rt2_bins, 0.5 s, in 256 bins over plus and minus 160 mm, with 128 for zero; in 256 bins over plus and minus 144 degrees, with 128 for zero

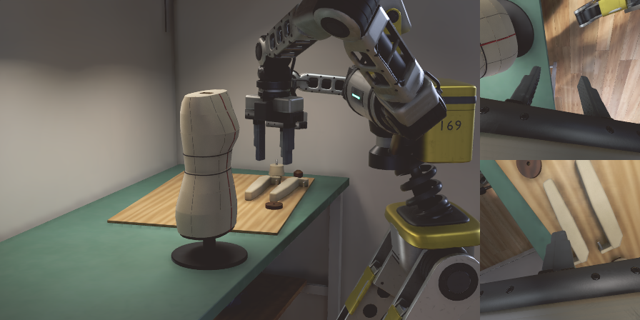R 215 -468 136, 4 8 -100, 79 -61 -1, 0. L 303 125 248, 0 0 -100, -75 66 0, 56. Base. Camera 428 1486 524, -4 -98 -20, -100 4 0

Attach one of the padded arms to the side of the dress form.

0 125 111 111 126 129 136 124 128 128 128 128 128 128 124 128 128 128
